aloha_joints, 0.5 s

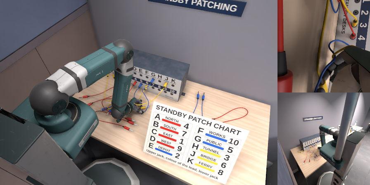R joints 14 88 113 -80 -60, 476 -128 3, 39 -64 -67, 87 49 4, 11, tips 15 23 106, 19 53 108, 6 43 74. Torso joints 792. Base. Camera -150 -433 963, 58 30 -76, 42 -91 -5
[0.249, 1.528, 1.978, -1.402, -1.045, 0.11, 0.015, 0.023, 0.106, 0.019, 0.053, 0.108, 0.006, 0.043, 0.074, 0.792, 0.000, 0.000, 0.000]

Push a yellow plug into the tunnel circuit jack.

[0.247, 1.538, 1.970, -1.403, -1.048, 0.00, 0.017, 0.027, 0.105, 0.019, 0.048, 0.105, 0.006, 0.043, 0.072, 0.792, 0.000, 0.000, 0.000]
